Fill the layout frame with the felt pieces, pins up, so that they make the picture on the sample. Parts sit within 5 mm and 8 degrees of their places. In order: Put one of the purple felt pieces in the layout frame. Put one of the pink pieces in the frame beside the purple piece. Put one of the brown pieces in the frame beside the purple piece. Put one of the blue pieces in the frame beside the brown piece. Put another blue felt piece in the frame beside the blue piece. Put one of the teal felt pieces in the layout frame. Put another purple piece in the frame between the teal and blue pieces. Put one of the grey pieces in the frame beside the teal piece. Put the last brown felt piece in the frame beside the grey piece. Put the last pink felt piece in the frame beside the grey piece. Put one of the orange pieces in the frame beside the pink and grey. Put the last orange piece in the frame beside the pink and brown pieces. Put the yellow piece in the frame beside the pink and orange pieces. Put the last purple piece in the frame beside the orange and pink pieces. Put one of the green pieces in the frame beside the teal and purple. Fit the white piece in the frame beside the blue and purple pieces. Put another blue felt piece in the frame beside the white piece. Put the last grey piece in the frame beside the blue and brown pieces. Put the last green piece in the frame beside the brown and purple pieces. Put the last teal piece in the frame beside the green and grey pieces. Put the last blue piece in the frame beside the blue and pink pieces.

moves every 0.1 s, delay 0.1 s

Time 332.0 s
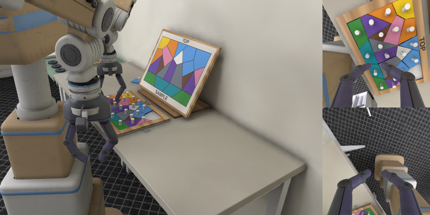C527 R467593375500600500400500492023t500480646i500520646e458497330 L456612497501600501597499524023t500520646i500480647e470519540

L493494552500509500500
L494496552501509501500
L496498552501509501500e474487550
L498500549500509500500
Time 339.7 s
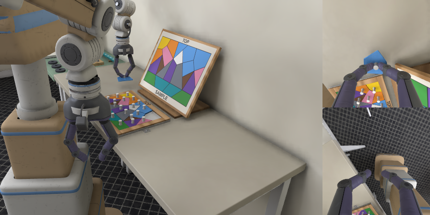C527 R467593376500600500400500492023t500480646i500520646e458497329 L461613560500600501593500536006t500511646i500488646e431509592

L508499471500481500500
L510498472500481501500
L511498473499481501500
L511498475500481500500
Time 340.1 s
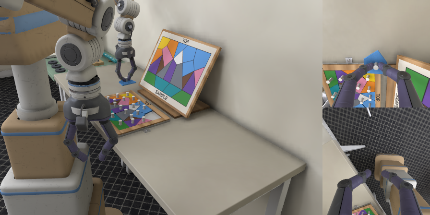C527 R467593376500600500400500492023t500480646i500520646e458497329 L465613548499600501580500560006t500511646i500488646e441512586

L511498476500481500500
L511498475500481500500
L512498473500481500500
L513499473500481499500
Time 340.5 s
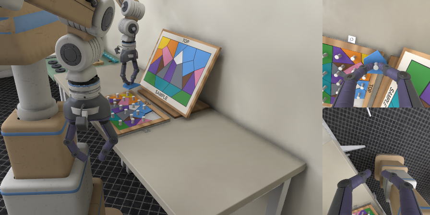C527 R467593375500600500400500492023t500480646i500520646e458497329 L471613538498600501560500580006t500511646i500488646e449514579

L514499473500481499500
L514498474500481500500
L514497474500481500500
L513496474500481500500
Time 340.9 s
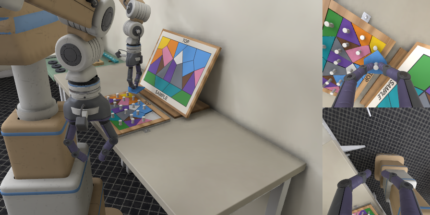C527 R467593375500600500400500492023t500480646i500520646e458497329 L477612526499600500536500593006t500511646i500489646e457517570

L512497474500481500500
L512498473500481499500e514502474
L512498474500481499500
L511498475500481499500
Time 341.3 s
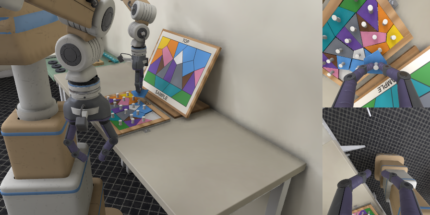C527 R467593375500600500400500492023t500480646i500520646e458497329 L484612514499600500505500600006t500511646i500489646e465519557

L510499476500481500500
L510498475500481500500
L510498474499481499500e510497472
L511500473499481499500
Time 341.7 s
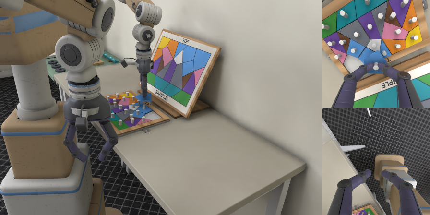C527 R467593375500600500400500492023t500480646i500520646e458497329 L488612504498600500480500598006t500511646i500489646e467521549

L512501474500481499500
L509501476500481500500
L508500476500481499500
L507501477500483499500
